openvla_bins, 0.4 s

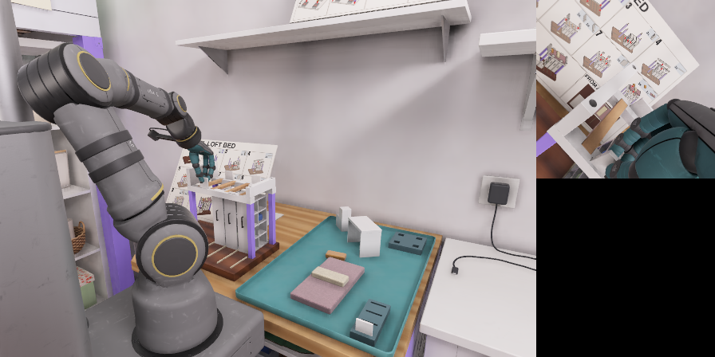R -175 -1 882, 3 97 23, 54 -21 82, 1, tips 12 33 105, 20 47 105, 5 46 105. Base. Camera 438, -2 -97 -26

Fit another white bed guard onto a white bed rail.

128 132 129 128 128 128 0 128 124 129 128 130 129 128 131 129 128 128 128
